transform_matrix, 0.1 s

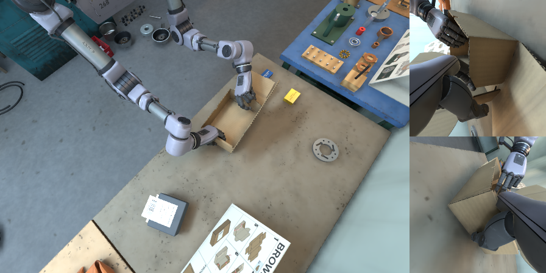R 602 -73 18, 45 19 -87, -18 98 12, 3, tips 13 41 123, 22 59 124, 5 60 125, -12 61 122, -31 62 109. L 596 170 50, 71 15 -69, -15 99 6, 39, tips 15 -23 124, 24 -80 125, 5 -76 125, -11 -40 66, -27 -38 60. Base. Camera 783 -271 802, -28 22 -93, 71 70 -5
right matrix: -0.875 -0.184 0.448 0.602 -0.107 0.976 0.192 -0.073 -0.472 0.120 -0.873 0.018; gripper: 0.003; thumb: 0.013 0.041 0.123; index: 0.022 0.059 0.124; middle: 0.005 0.060 0.125; ring: -0.012 0.061 0.122; little: -0.031 0.062 0.109
left matrix: -0.688 -0.153 0.709 0.596 -0.060 0.986 0.154 0.170 -0.723 0.063 -0.688 0.050; gripper: 0.039; thumb: 0.015 -0.023 0.124; index: 0.024 -0.080 0.125; middle: 0.005 -0.076 0.125; ring: -0.011 -0.040 0.066; little: -0.027 -0.038 0.060
base: 0.000 0.000 0.000

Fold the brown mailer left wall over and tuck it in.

right matrix: -0.871 -0.187 0.455 0.599 -0.108 0.975 0.195 -0.072 -0.480 0.121 -0.869 0.008; gripper: 0.000; thumb: 0.020 0.075 0.103; index: 0.021 0.042 0.117; middle: 0.005 0.051 0.121; ring: -0.012 0.055 0.120; little: -0.031 0.060 0.109
left matrix: -0.750 -0.115 0.651 0.581 -0.098 0.993 0.063 0.168 -0.654 -0.016 -0.757 0.080; gripper: 0.045; thumb: 0.015 -0.017 0.124; index: 0.023 -0.077 0.125; middle: 0.005 -0.077 0.126; ring: -0.012 -0.040 0.066
